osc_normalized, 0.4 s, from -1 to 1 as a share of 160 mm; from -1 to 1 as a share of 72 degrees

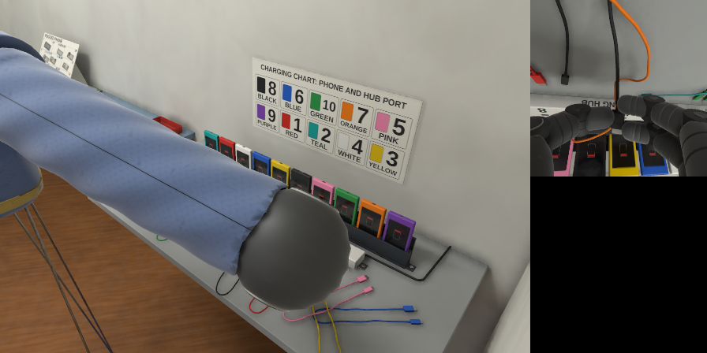R 604 -280 938, 61 24 -76, -27 96 8, 5, tips 0 -17 159, 15 8 161, -15 14 160. Base. Camera 38 -950 1661, 58 61 -54, 73 -69 1

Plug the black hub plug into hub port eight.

[0.069, -0.208, 0.028, 0.403, -0.062, -0.350, 1.00, 0.000, 0.000, 0.000, 0.000, 0.000, 0.000, 0.000, 0.000, 0.000, 0.000, 0.000, 0.000]
